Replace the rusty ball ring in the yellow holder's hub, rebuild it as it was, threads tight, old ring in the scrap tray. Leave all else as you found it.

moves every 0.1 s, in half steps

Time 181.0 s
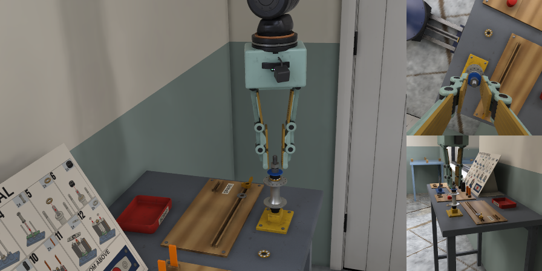C522 R531614491500600500400500509027e604444454

R500500500500584500500
R500500500500584500500
R500500500500584500500
R500500500500584500500
R500500500500584500500
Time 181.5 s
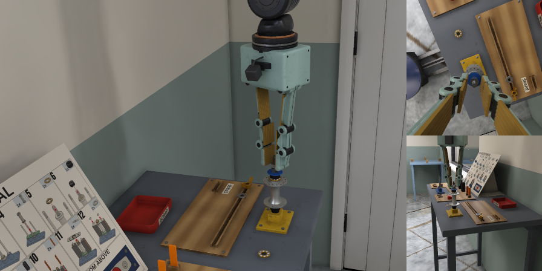C522 R531614491500600500435500576027e604444454

R500500500500584500500
R500500500500582500500
R500500500500584500500
R500500500500584500500
R500500500500584500500
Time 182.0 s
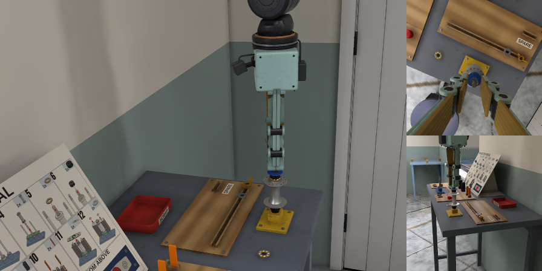C522 R531614491500600500514500599027e604444453

R500500500500584500500
R500500500500584500500
R500500500500584500500
R500500500498582500500
R500500500498584500500
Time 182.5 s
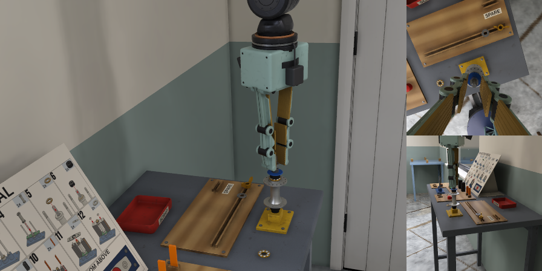C522 R531614491500600500579500561027e604444454

R500500500500584500500
R500500500500584500500
R500500500500584500500
R500500500500584500500
R500500498500582500500
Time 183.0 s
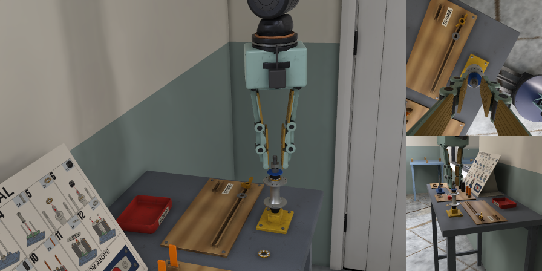C522 R531614491500600500599500488027e604444454

R500500500500584500500
R500500500500584500500
R500500500500584500500
R500500500500584500500
R500500500500584500500
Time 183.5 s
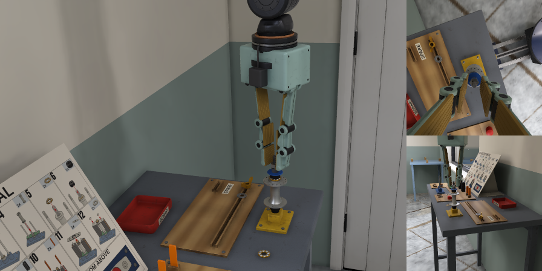C522 R531614491500600500562500422027e604444454

R500500500500576500500
R500500500500546500500
R500500500500516500500
hold
R500500500500498500481
